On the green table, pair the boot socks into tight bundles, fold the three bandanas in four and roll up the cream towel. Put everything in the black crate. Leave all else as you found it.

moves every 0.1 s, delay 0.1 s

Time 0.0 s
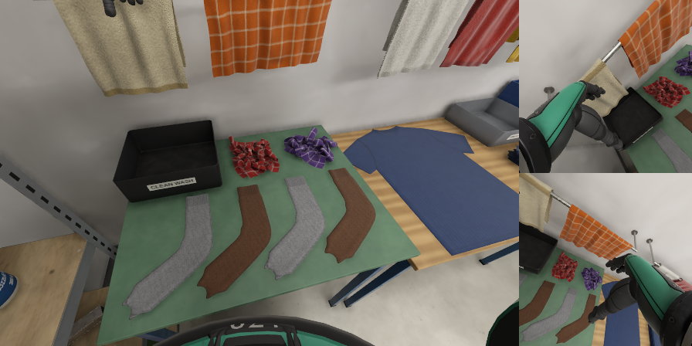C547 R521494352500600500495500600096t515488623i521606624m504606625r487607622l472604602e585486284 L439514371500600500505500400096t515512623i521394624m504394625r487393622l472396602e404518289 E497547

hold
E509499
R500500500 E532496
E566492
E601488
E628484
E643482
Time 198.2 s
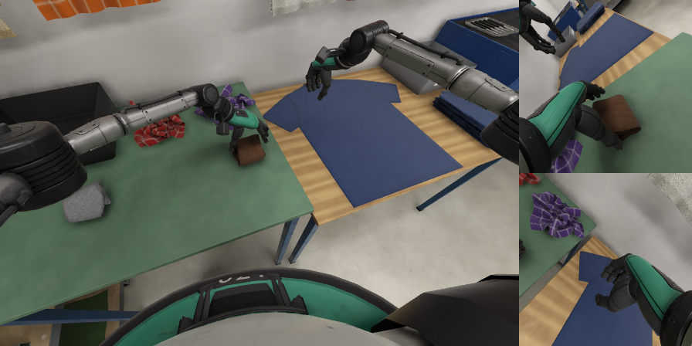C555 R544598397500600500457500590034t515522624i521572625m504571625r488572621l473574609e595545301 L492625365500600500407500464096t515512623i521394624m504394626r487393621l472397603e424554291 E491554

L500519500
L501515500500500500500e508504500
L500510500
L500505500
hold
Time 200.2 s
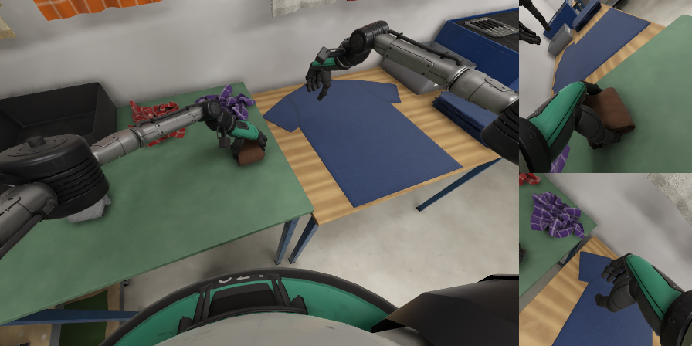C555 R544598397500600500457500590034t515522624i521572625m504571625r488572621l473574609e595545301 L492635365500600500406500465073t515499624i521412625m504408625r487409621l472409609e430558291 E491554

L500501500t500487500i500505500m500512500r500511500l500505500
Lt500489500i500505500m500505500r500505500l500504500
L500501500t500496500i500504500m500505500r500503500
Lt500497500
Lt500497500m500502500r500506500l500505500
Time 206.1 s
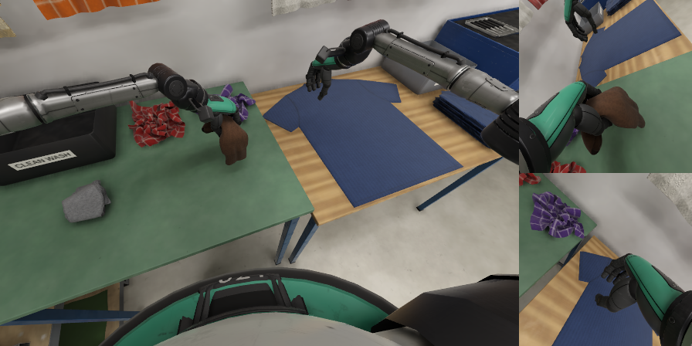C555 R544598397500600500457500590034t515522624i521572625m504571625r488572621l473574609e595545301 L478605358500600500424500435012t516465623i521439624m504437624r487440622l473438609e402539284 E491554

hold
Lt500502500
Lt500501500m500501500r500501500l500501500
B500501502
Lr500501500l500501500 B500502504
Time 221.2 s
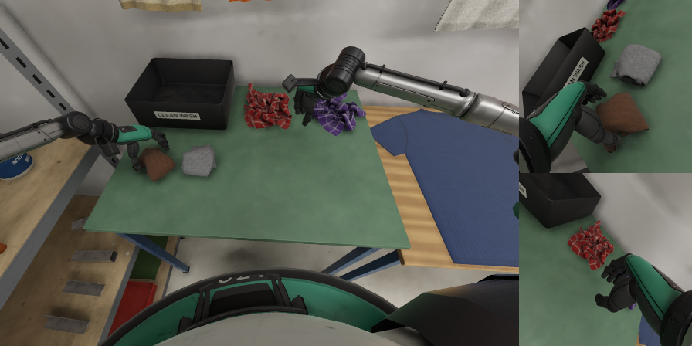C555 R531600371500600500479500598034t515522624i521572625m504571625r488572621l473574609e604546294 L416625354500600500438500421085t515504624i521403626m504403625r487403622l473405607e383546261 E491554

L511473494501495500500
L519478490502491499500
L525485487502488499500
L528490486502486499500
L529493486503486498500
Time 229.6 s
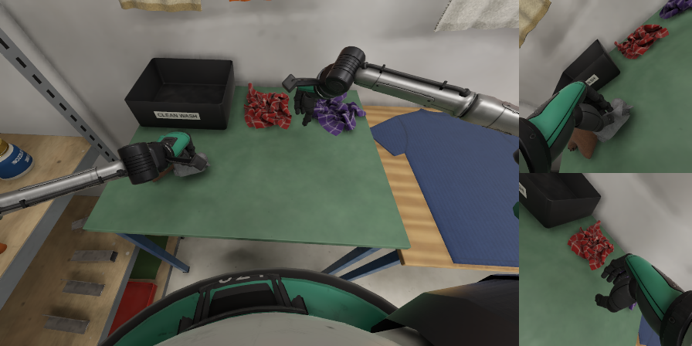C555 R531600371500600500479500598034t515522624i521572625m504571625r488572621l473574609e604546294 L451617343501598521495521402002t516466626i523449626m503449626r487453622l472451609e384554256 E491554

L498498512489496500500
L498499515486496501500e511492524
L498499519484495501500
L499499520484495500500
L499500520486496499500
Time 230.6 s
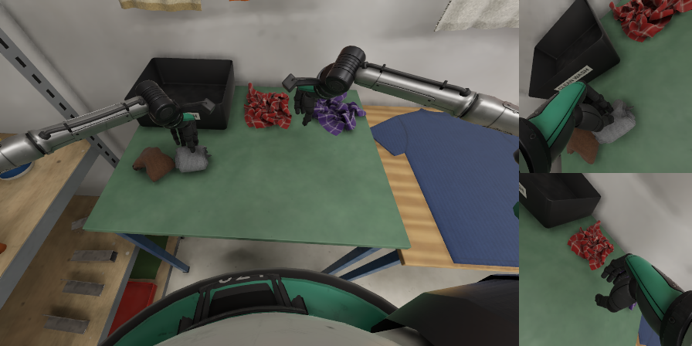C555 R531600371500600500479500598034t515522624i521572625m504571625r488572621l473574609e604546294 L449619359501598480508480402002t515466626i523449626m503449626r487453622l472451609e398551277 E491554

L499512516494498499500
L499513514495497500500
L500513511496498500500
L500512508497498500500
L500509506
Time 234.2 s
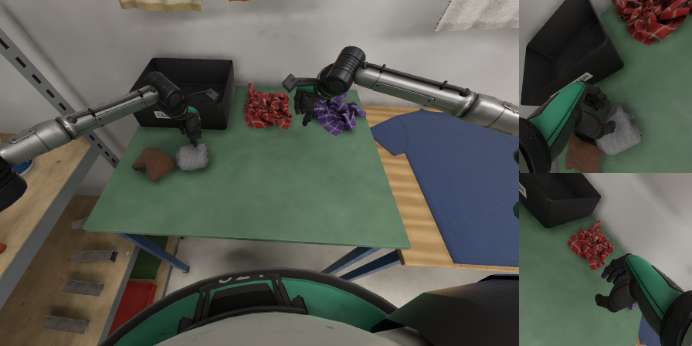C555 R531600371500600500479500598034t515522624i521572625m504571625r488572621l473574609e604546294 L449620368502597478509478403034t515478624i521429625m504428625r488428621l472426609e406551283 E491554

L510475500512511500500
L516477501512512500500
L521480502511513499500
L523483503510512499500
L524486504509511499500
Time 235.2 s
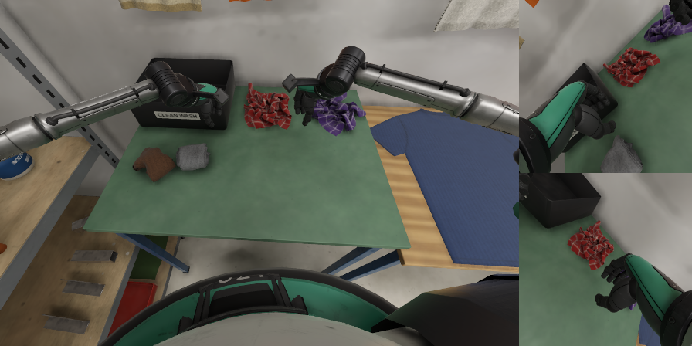C555 R531600371500600500479500598034t515522624i521572625m504571625r488572621l473574609e604546294 L468602372503599512474513404034t515478624i521429625m504428625r488428621l472426609e401548281 E491554

L516497504502503499500
L512498503502502499500
L506499502
hold
hold
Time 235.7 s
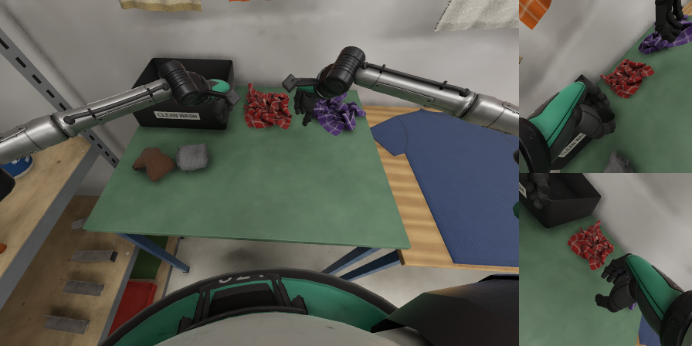C555 R531600371500600500479500598034t515522624i521572625m504571625r488572621l473574609e604546294 L476600374505598517470518406034t515478624i521429625m504428625r488428621l472426609e405549283 E491554

hold
B503498495
B509493481
B518487464
R503502503499500500500 B523483453
B524483453
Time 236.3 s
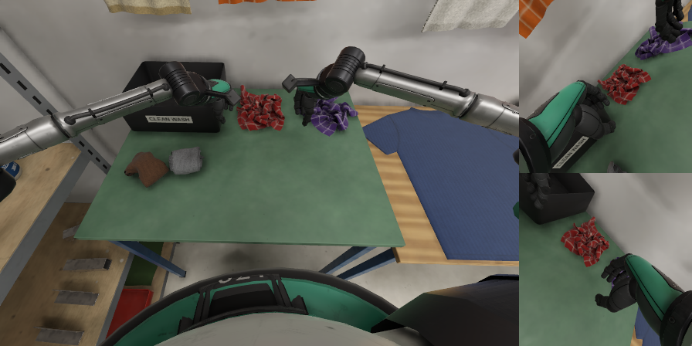C555 R531600372500600501479499598034t515522624i521572625m504571625r488572621l473574609e605546295 L476600374506598518470518406034t515478624i521429625m504428625r488428621l472426609e406549285 E491554

B518487464
B510493481
hold
hold
hold
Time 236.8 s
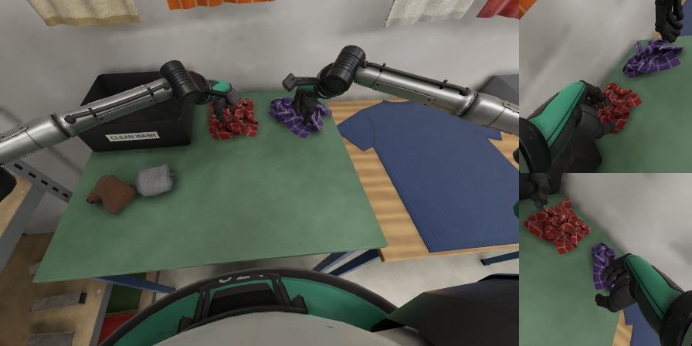C556 R531601371500600499479501598034t515522624i521572625m504571625r488572621l473574609e603546293 L476601374505599517470517406034t515478624i521429625m504428625r488428621l472426609e404549282 E491554

hold
hold
hold
hold
hold
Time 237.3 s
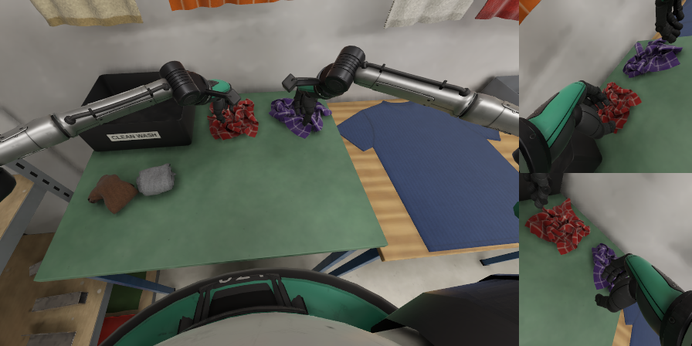C556 R531601371500600500479500598034t515522624i521572625m504571625r488572621l473574609e603546293 L476600374505598517470517406034t515478624i521429625m504428625r488428621l472426609e405549282 E491554

hold
hold
R495502502500498500500t500505500i500496500m500496500r500495500l500495500 L497500499499497500500t500495500i500504500m500504500r500504500l500505500
R489503502500495500500 L493500496499494500500
R481504502500492500500i500496500m500496500 L488500492498491500500i500504500m500504500r500504500
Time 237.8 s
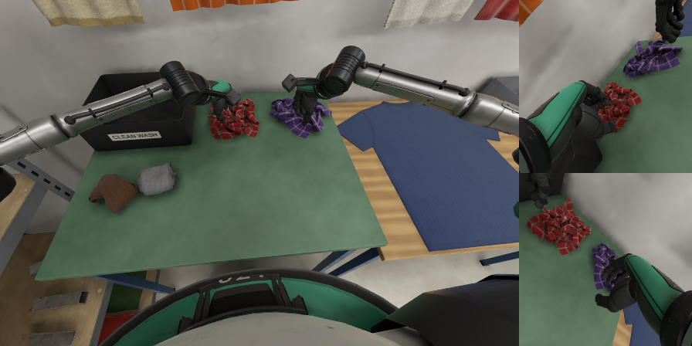C555 R530600371500600500478500598033t515523624i521571625m504570625r488571621l473573609e603546294 L475600374505598517471517406033t515477624i521430625m504429625r488429621l472427609e405549283 E491554

R476504503500491500500i499500500m499500500 L484500490498489500500t500497500i500501500m501500500
R471506506500490500500t500506499i500497500m500499500 L481500490497488501500t501493498i500504499m500501499
R470508508500489500500t500501500i500501500m500500501 L479500490497488501500t500499500i500501500m500500501r500501500
R471510509500490500500t500505499i500497500m500498500 L478500492496488500500t500495499i500503500m500502500
R472511509500491500500t500498500i500499500m500499500 L478500493496489500500t500492498i500504499m500503500
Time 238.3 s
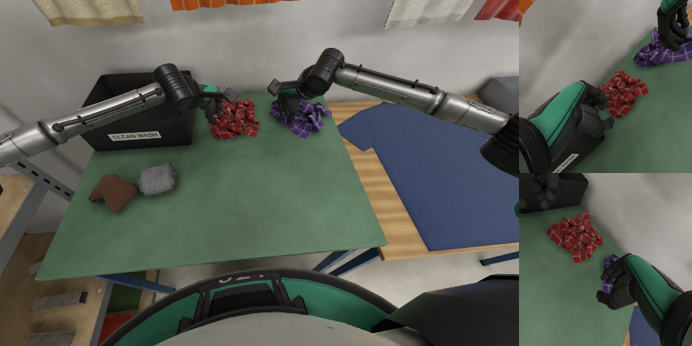C555 R518603374500600499463501593022t515530624i521567625m504567625r488567621l473569609e596549300 L467600369501599513489514402020t516469623i521435625m504432625r488433621l472431609e401550280 E491554

R472512510501493501500 L476500496496491501500t500503501i500499500m500501500
R473514511501494501500t500497501 L475499498496493501500
R476515513501495500500i500501500 L474498500496494500500e492493495
R478516516500496500500 L475498500496495500500e492493495
R480515519500497500500 L476498501497496500500e492494495
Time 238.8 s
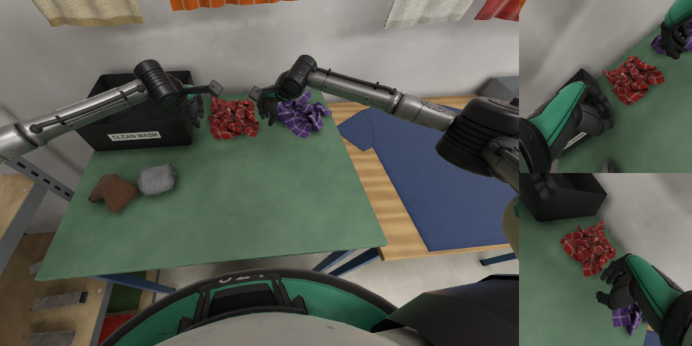C555 R504610379500600499451500587023t515528624i521566625m504566625r488567621l473569609e583553305 L455600367500600507504507400022t515472624i521434625m504434625r488433621l472431609e397549277 E491554

R482516520501497500500 L477498501497496500500
R485515519 L479497502497497500500
R488514517 L481497502497498500500
R492511513e480500504 L486498501
R495507509 L490499500499500500500
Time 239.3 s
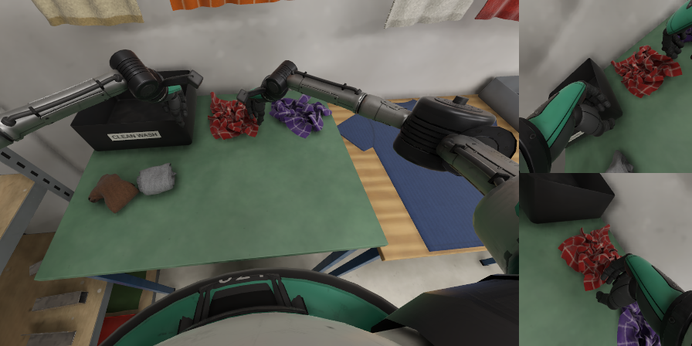C556 R496618388500600499448501585024t515527625i521567625m504566625r488567621l473569609e568555309 L444599368500600501510501401023t515472625i521434625m504434625r488433621l472431609e394546274 E491554

R498503505 L495499500499500500500
L498500500
hold
R500499500
hold
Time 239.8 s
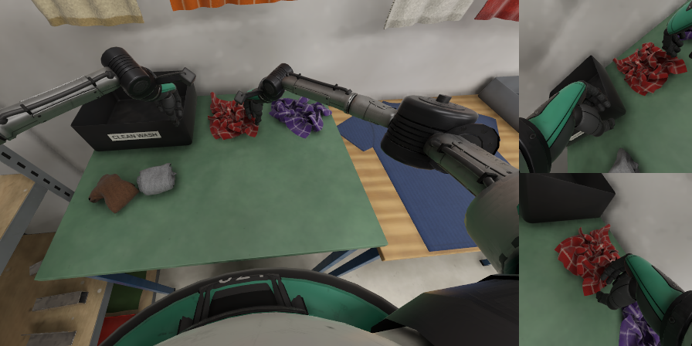C555 R494620391500600500448500585024t515527625i521567625m504566625r488567621l473569609e565555310 L441599368500600500510500401023t515472625i521434625m504434625r488433621l472431609e393546274 E491554

hold
R499503500
R498507500
R498512501
R497514501500501500500
R497517501
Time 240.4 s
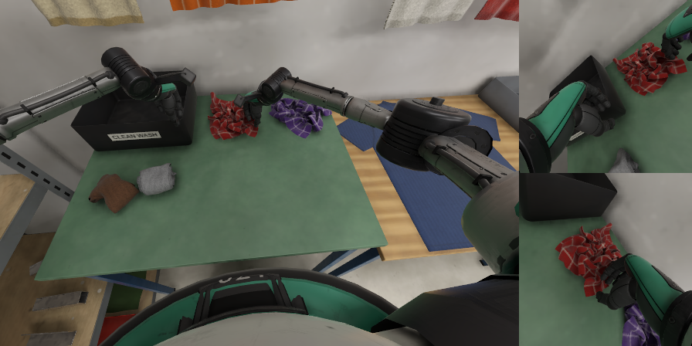C555 R494624391500600500448500585024t515527625i521567625m504566625r488567621l473569609e563556310 L441599368500600500510500401023t515472625i521434625m504434625r488433621l472431609e393546274 E491554

R495517501
R497517501500501500500
R496515501
R498511501500501500500
R498507500
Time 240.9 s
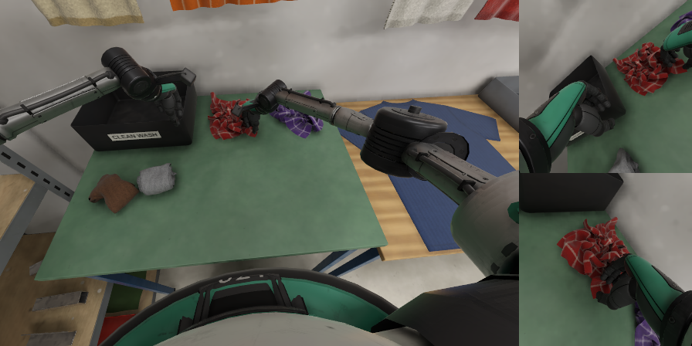C555 R492632392500600499449501586024t515527625i521567625m504566625r488567621l473569609e557560309 L441599368500600500510500401023t515472625i521434625m504434625r488433621l472431609e393546274 E491554

hold
R500501500
hold
R500500500
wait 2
R500501500
R500502500
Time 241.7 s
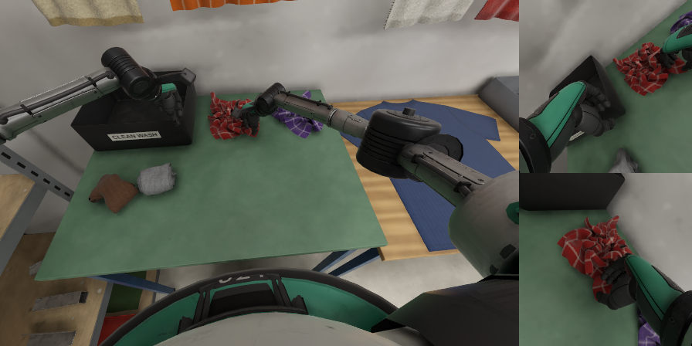C555 R491634392500600500450500586024t515527625i521567625m504566625r488567621l473569609e555560308 L441599368500600500510500401023t515472625i521434625m504434625r488433621l472431609e393546274 E491554

R500503500
hold
R500502499
R500502500
R501503500
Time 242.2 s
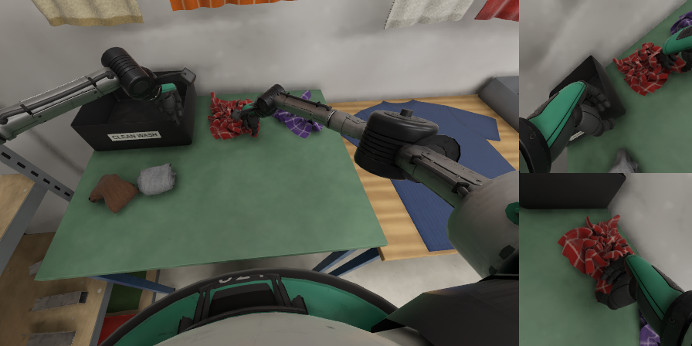C555 R491635392500600500450500586024t515527625i521567625m504566625r488567621l473569609e554561308 L441599368500600500510500401023t515472625i521434625m504434625r488433621l472431609e393546274 E491554

hold
hold
Rt500506500i500496500m500495500r500495500l500495500
R500503500
Rm500495500r500495500l500495500
Rt500505500i500496500m500495500r500495500l500495500
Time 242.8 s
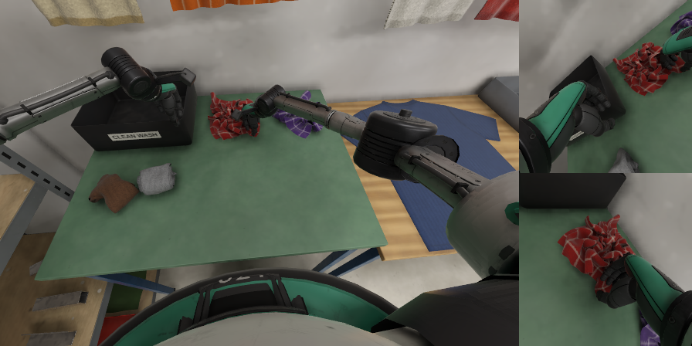C555 R491635392500600500450500586017t515531625i521564625m504562625r488563621l473565609e554561308 L441599368500600500510500401023t515472625i521434625m504434625r488433621l472431609e393546274 E491554

R501502499t500505500i500496500m500495500r500495500l500495500
Rt500505500i500496500m500495500r500495500l500495500
R501503500t500506500i500496500m500495500r500495500l500495500
Rt500506500i500496500m500495500r500495500l500495500
Rt500506500i500495500m500494500r500495500l500495500
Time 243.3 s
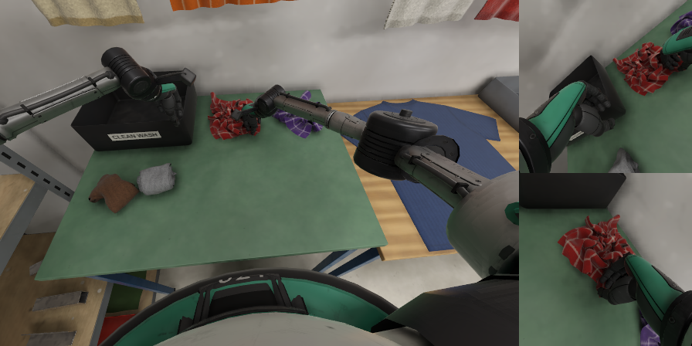C555 R491635392500600500450500586005t515537625i521559625m504555626r487556622l472558609e554561308 L441599368500600500510500401023t515472625i521434625m504434625r488433621l472431609e393546274 E491554

Rt501508500i500495500m500494500r500495500l500495500
Ri500495500m500495500r500495500l500495500
R501503499t501506499i500494500r500495500l500496500
Ri500493499r500497500
R501503499i500493498
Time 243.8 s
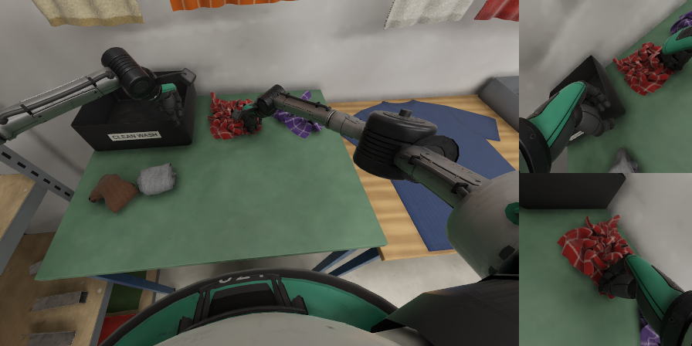C555 R491635392500600500450500586000t515543626i521554626m504549626r487548622l472550609e554561308 L441599368500600500510500401023t515472625i521434625m504434625r488433621l472431609e393546274 E491554

Rt501510497i499496498m501496498
Rt501515495i499494498m501495498
Rt502519493i499492497m501494497
hold
hold
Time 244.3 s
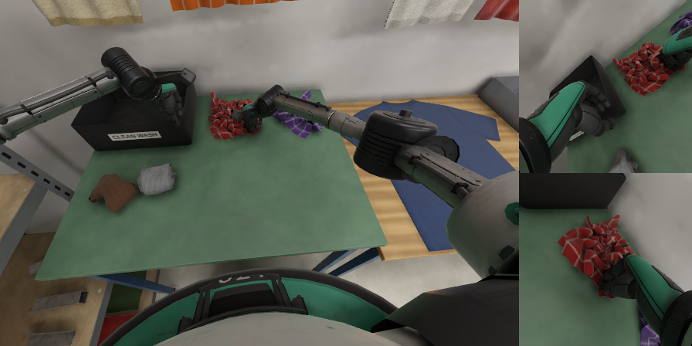C555 R491635392500600500450500586000t514545625i522552626m504548626r487547622l472549609e554561308 L441599368500600500510500401023t515472625i521434625m504434625r488433621l472431609e393546274 E491554

hold
Ri498491496m500495497
hold
hold
hold
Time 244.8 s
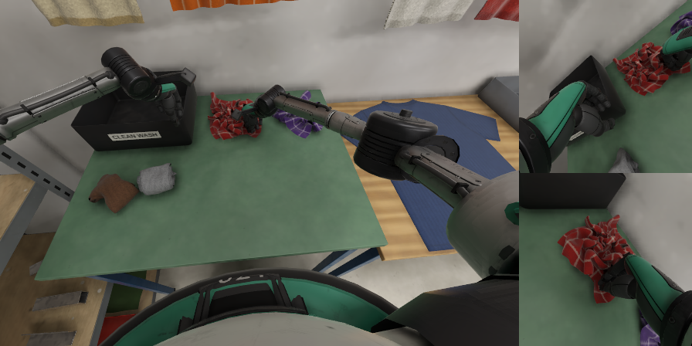C555 R491635392500600500450500586000t514546625i521552626m504548626r487547622l472549609e554561308 L441599368500600500510500401023t515472625i521434625m504434625r488433621l472431609e393546274 E491554

R501503500
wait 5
R501499499 L503500503500499500500
R502494499 L505501505500497500500
R502488499 L508502508500496499500
R503483498 L510502509500494499500
R505482495 L514503512500494500500
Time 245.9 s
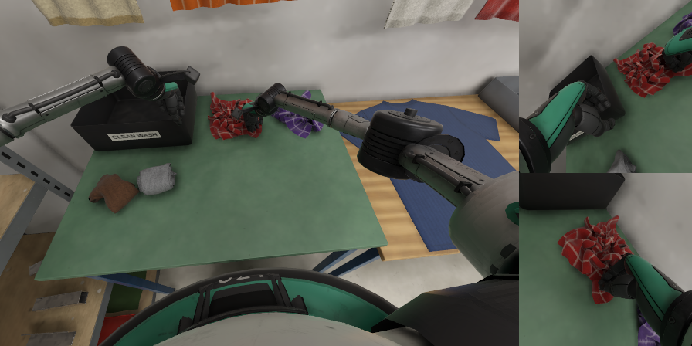C556 R492633391500600500450500586000t514546625i521553626m504548626r487547622l472549609e556560308 L443599369500600500513500401023t515472625i521434625m504434625r488433621l472431609e395546276 E491554

R510484494500498500500 L516504514500493500500
R514487492500495500500 L517505514500493500500
R518490491500492500500t501497500i500497500m500503500r500504500l500504500 L516506514500494500500
R520493491500490500500 L515506512500495501500
R520495491500489500500m500502499 L513505511501496501500
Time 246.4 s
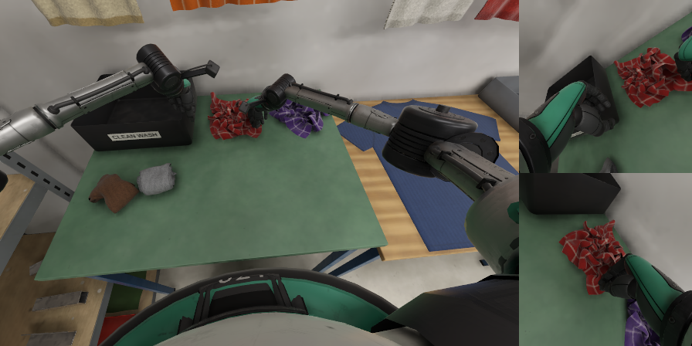C555 R497625388500600500445500583000t514546625i521554626m504548626r487548622l472550609e568558308 L450602376501600499524499403023t515472625i521434625m504434625r488433621l472431609e405548283 E491554

R520496491500488500500t501502499i499496499 L511504509501497500500
R521497490499487500500t501502499 L509504508501497500500
R520498491499488500500t501503499 L508504506500498500500
R517499493499489500500i500497499m500499500 L507504505500499500500
R513499495500492500500 L505503504
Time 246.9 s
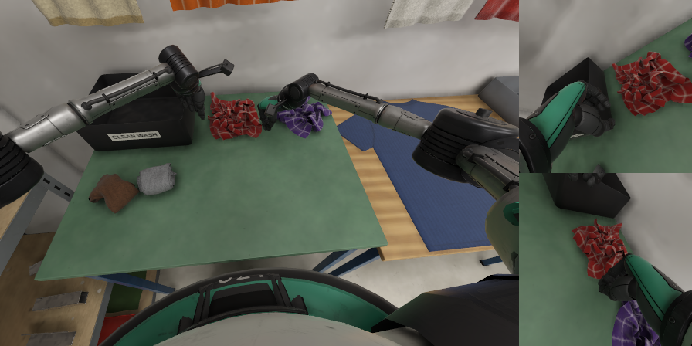C555 R507624384500600501429500570000t514542625i521552626m504550625r487551622l472553609e579558305 L456604381500600500530500405023t515472625i521434625m504434625r488433621l472431609e412549288 E491554

R509499496500495500500 L503502503
R504500497500497500500
L500500500
Rt501502499i500498499
hold
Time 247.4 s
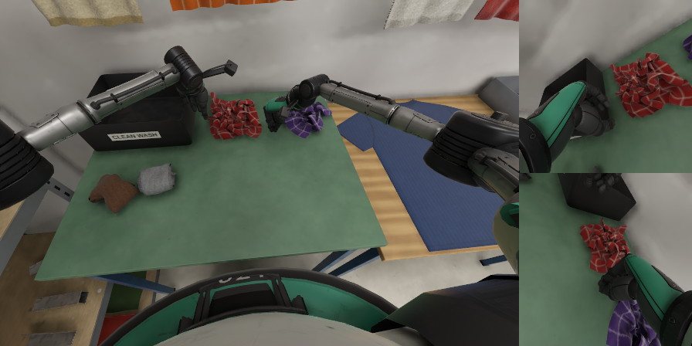C555 R512623382500600501423500563000t514542625i521552626m504550625r487551622l472553609e582558303 L457605382500600500530500405023t515472625i521434625m504434625r488433621l472431609e414550289 E491554

Rt501503499
Rt501504499
hold
Ri500499500
Rt500495501i500509502m500505501r500498499
Rt500478503i502526503m500515503r502489488l504494496
Rt498462502i503541501m501535504r504483467l509484481
Rt501458500i501540498m502544501r503490453l509483463
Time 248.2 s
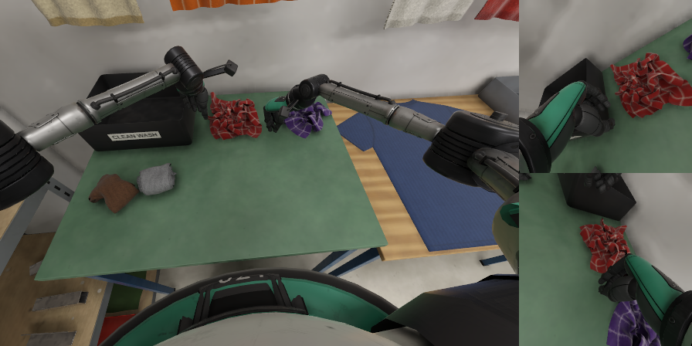C555 R511624382500600501423500563007t514537626i522562628m503556626r488547619l473552608e582558303 L457605382500600500530500405023t515472625i521434625m504434625r488433621l472431609e414550288 E491554

Rt502468497m503540497r500502461l503495460
Rt502479496i500514496m502523496r499505481l498503472
Rt500489497m501510497r499502495l498504488
Rr500500498
Rr500501497l500500498
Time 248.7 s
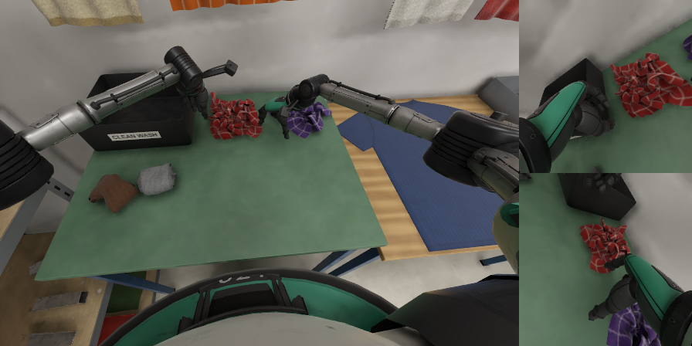C555 R511623382500600501423500563096t515490624i524602626m506605626r490539569l479539562e582558303 L457605382500600500530500405023t515472625i521434625m504434625r488433621l472431609e414550288 E491554

Rt500499500
Rt500509501i500497500m500495500
R498500501500501500500t500515501i500492500m500490500
R496500502t500515501i500491500m500488500
R494499503500502500500t500512500m500488500
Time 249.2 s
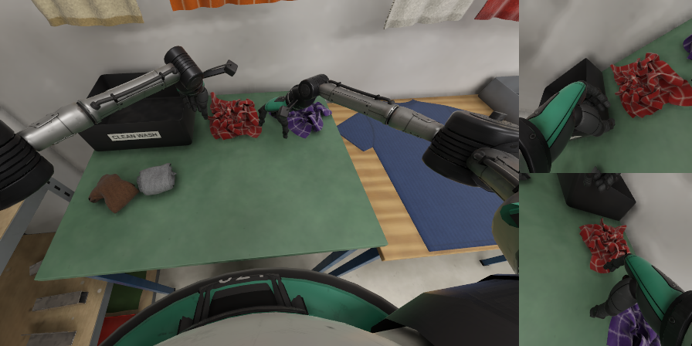C555 R511624383500600501423500564083t515499624i524595627m506599625r490540566l479539560e582558304 L457605382500600500530500405023t515472625i521434625m504434625r488433621l472431609e414550289 E491554

R493499504500502500500t500513500i500493499m500488500
R492499504500502500500t500514500i500491499m500488500
R492500504500503500500t500513500i500490500m500488500e492497505
R492500504500504500500t500509500i500488500m500488500
R491500505500504500500t500502500i500488500m500490500
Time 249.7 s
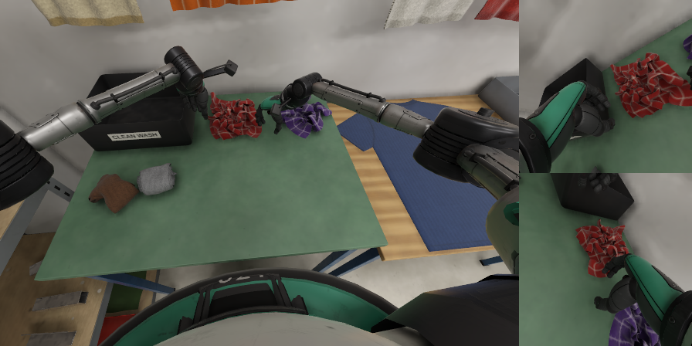C555 R507624385500600500426500567048t515518624i524582625m506580625r490540566l479539560e578558305 L457605382500600500530500405023t515472625i521434625m504434625r488433621l472431609e414550288 E491554

R491500504500504500500t500501500i500495500m500495500
R492499505500505500500t500502500i500495500m500497500
R492500505500505500500i500499500l500500499
R492500505500506500500t500499500
R491500504500506500500t500502500i500498500m500499500
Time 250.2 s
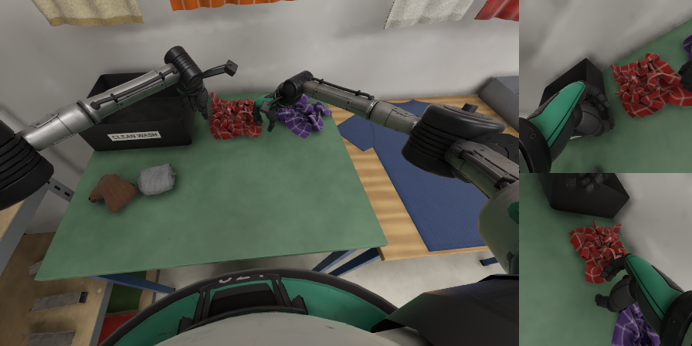C555 R503624387500600500432500573035t515522624i524572625m506572625r490540566l479539559e574557307 L457605382500600500530500405023t515472625i521434625m504434625r488433621l472431609e414550288 E491554

R491500505500507500500t500501500i500499500
R492500505500507500500t500501500i500499500
R491501504501507500500l500500501
R493502504501508500500
R493502503500508500500
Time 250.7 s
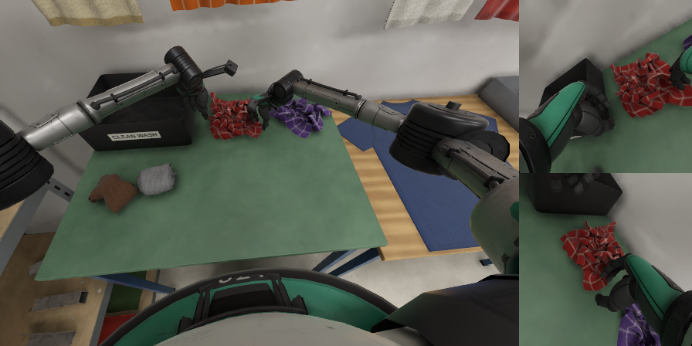C555 R499624389500600500441500581034t515522624i524571625m506571625r490540566l478539560e569557308 L457605382500600500530500405023t515472625i521434625m504434625r488433621l472431609e414550288 E491554

R494503504500509500500
R493503504500508500500
R494504503500508500500
R495504502500508500500
R496506502501509500500
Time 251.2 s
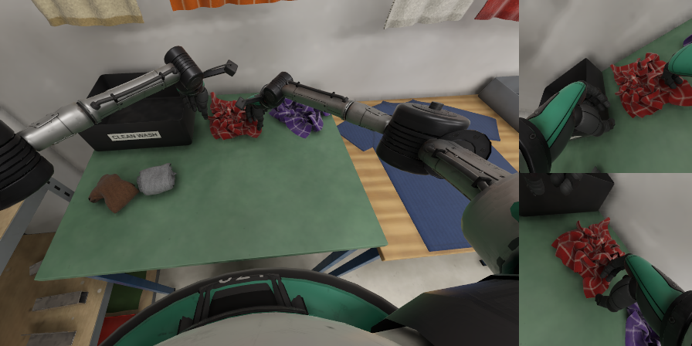C555 R495626391500600499454500589034t515522624i524571625m506571625r490540566l478539560e563558309 L457605382500600500530500405023t515472625i521434625m504434625r488433621l472431609e415550288 E491554

R496506502501508500500
R497507502500508500500
R499508501500507499500
R499510500500505499500
R500509500500504500500
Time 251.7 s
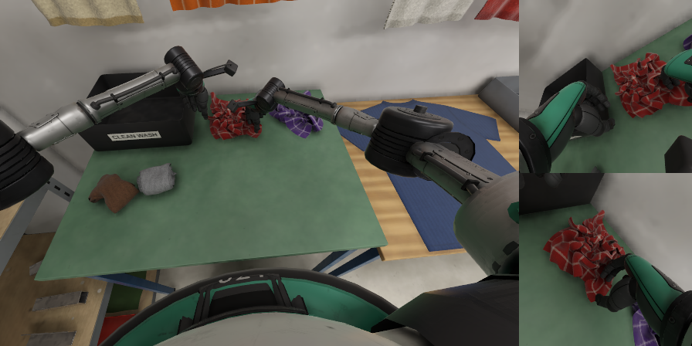C555 R494630392500600500466500594034t515522624i524571625m506571625r490540566l478539560e559559309 L457605382500600500530500405023t515472625i521434625m504434625r488433621l472431609e415550288 E491554

R500508500
R500506500500502500500
R500505500
R500503500
hold
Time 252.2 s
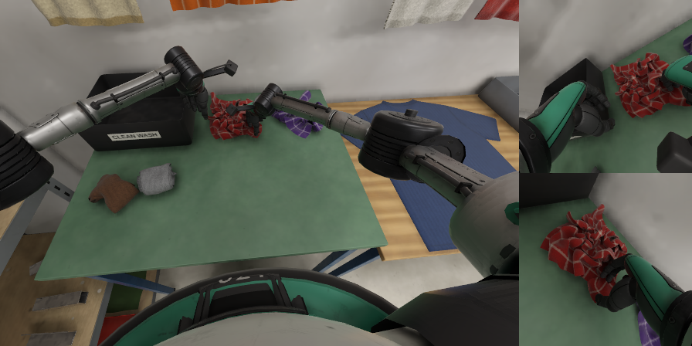C555 R494633392500600499470501595034t515522624i524571625m506571625r490540566l478539560e556561308 L457605382500600500530500405023t515472625i521434625m504434625r488433621l472431609e414550288 E491554

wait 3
R500501500
R500502500
R500502499
R500502499
R500502500
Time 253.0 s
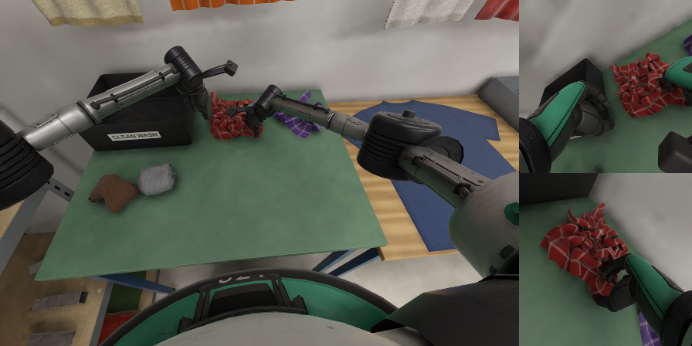C555 R494634392500600499469501595034t515522624i524571625m506571625r490540566l478539560e556561308 L457605382500600500530500405023t515472625i521434625m504434625r488433621l472431609e415550288 E491554

R500502500
R500502500
R500503500m500501500
hold
hold
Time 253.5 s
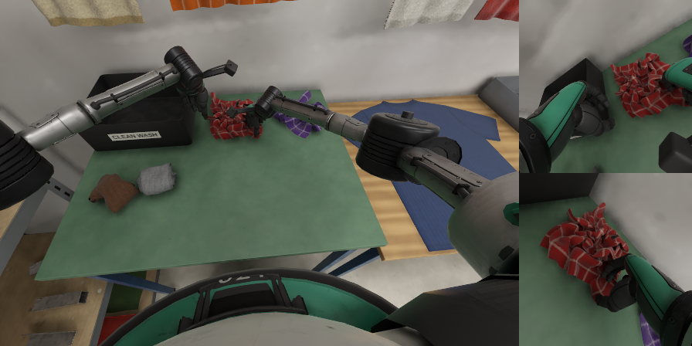C555 R494635392500600500469500595034t515522624i524571625m506570625r490540566l478539560e555562308 L457605382500600500530500405023t515472625i521434625m504434625r488433621l472431609e414550289 E491554

hold
Rt501505500i500495500m500496501
hold
Rt500505500i500495500m500496501
Rt500505500i500495500m500495500
Ri500495500m500495500
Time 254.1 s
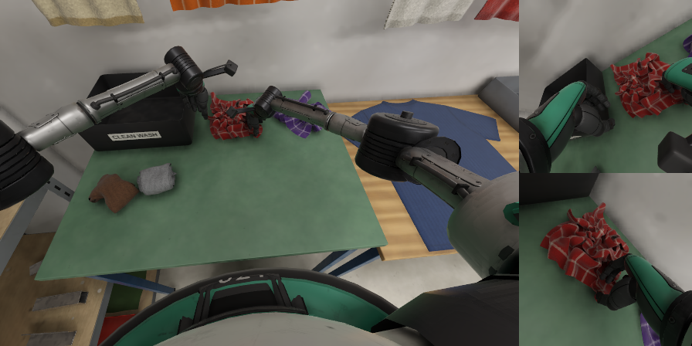C555 R494635393500600500469500595025t515527624i524566626m506566625r490540566l478539560e555561308 L457605382500600500530500405023t515472625i521434625m504434625r488433621l472431609e415550289 E491554

Rt500504500i500494500m500495500
R501502499t500504500i500494500m500496500
Rt500505500i500494500m500496500
Rt500505500i500494500m500496500
R501503500t500505500i500494500m500496500
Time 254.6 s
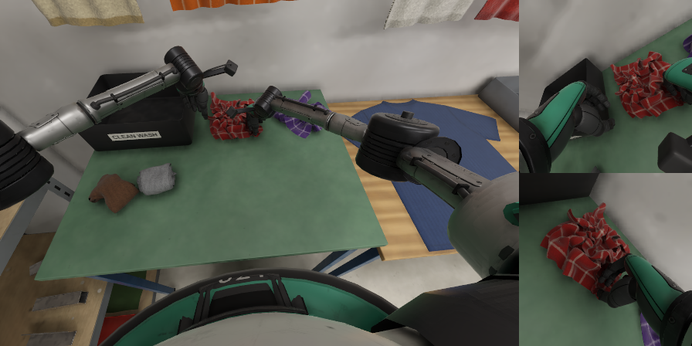C555 R494635392500600500469500595010t515533625i524557626m506559625r490540566l478539560e555562308 L457605382500600500530500405023t515472625i521434625m504434625r488433621l472431609e414550289 E491554

Rt500505500i500494500m500496501
Rt500505500i500494499m500496500
Rt500505500i500494499m500495500
Rt500506500m500495500
Rt501507500m500495500
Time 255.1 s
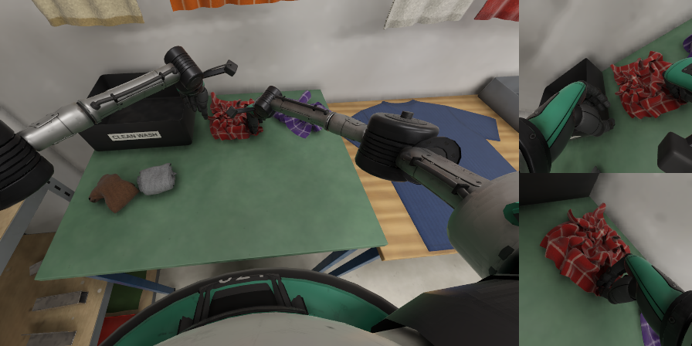C555 R494635392500600500469500595000t514538625i525550626m506552625r490540566l478539560e555562308 L457605382500600500530500405023t515472625i521434625m504434625r488433621l472431609e414550289 E491554

R501503500t501503499i499497499m500495500
Rt501508497m500497498l501500499
R501503499t501513496i498495498m500496497r500500497l501500497
hold
R502502500r500500497
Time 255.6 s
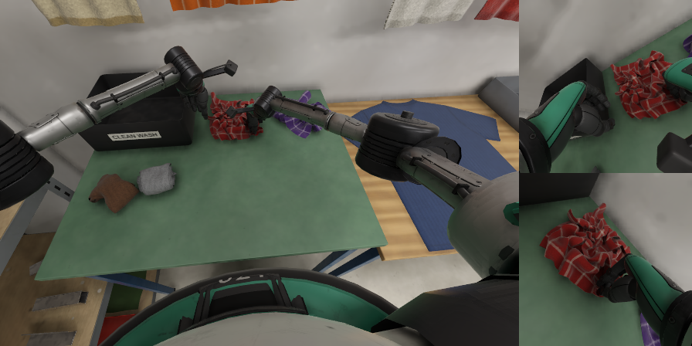C555 R494635392500600500469500595000t514539625i524549625m506551625r490540564l479539558e555561308 L457605382500600500530500405023t515472625i521434625m504434625r488433621l472431609e415550289 E491554

Rr500500497l500500498
Rl500500498
Rr500500497l500500498
R501503500l500501498
Rr499501498l500501498
Rl500501498
R501502500r500501499l500501498
Rr500501499
Rr500501499
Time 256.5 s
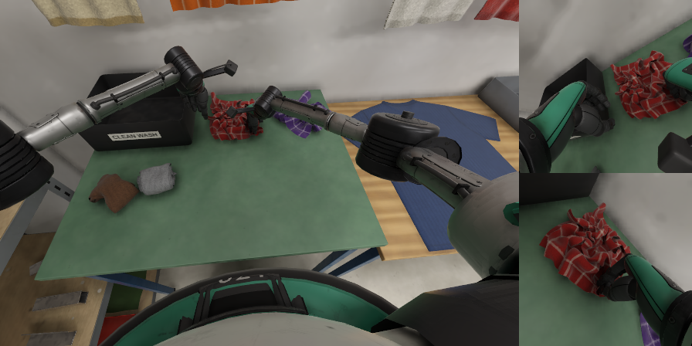C555 R494635392500600500469500595000t514539625i525550625m507551626r490541558l478541552e555561308 L457605382500600500530500405023t515472625i521434625m504434625r488433621l472431609e415550289 E491554

R501503500r500501499
Rr500501499
hold
R501502500
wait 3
R501500500
R501496499
R502492499
R502488498
